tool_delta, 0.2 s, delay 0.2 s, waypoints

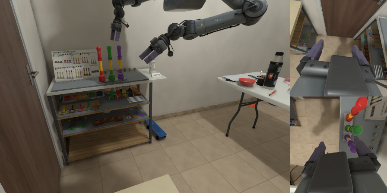R -258 108 1423, -24 96 -15, -54 0 84, 94. L -4 164 857, -75 62 -21, -27 0 96, 94. Base. Camera 1326, 0 41 91, 100 0 0

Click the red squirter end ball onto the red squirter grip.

R518438482500500500500 L500500500 B500500500
